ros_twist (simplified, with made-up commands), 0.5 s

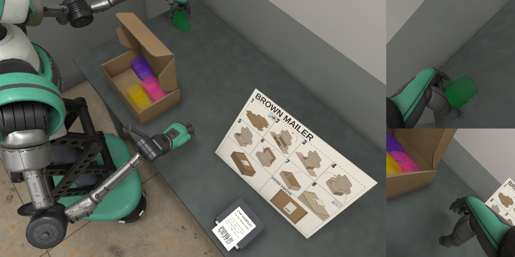R 399 -287 898, 15 8 -99, 88 44 17, 74, tips 15 3 125, 21 91 125, 4 91 125, -13 92 121, -28 93 108. L 684 317 882, 0 1 -100, -100 -9 0, 59, tips 15 4 125, 15 -98 126, 7 -43 74, -10 -40 65, -21 -39 60. Base. Camera 237 -710 1794, 23 43 -87, 90 -43 2

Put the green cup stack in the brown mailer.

right_twist: {linear: {x: 0.000, y: 0.000, z: 0.000}, angular: {x: 0.00, y: 0.00, z: 0.00}}
right_gripper: {position: 0.074}
right_thumb: {thumb_x: 0.000, thumb_y: 0.000, thumb_z: 0.000}
right_index: {index_x: 0.000, index_y: 0.000, index_z: 0.000}
right_middle: {middle_x: 0.000, middle_y: 0.000, middle_z: 0.000}
right_ring: {ring_x: 0.000, ring_y: 0.000, ring_z: 0.000}
right_little: {little_x: 0.000, little_y: 0.000, little_z: 0.000}
left_twist: {linear: {x: 0.001, y: 0.000, z: -0.012}, angular: {x: 0.00, y: 0.00, z: 0.00}}
left_gripper: {position: 0.028}
left_thumb: {thumb_x: 0.000, thumb_y: -0.029, thumb_z: -0.001}
left_index: {index_x: -0.001, index_y: 0.030, index_z: -0.002}
left_middle: {middle_x: 0.000, middle_y: 0.000, middle_z: -0.007}
left_ring: {ring_x: 0.000, ring_y: 0.000, ring_z: -0.002}
left_little: {little_x: -0.001, little_y: 0.000, little_z: -0.005}
cmd_vel: {linear: {x: 0.000, y: 0.000}, angular: {z: 0.000}}
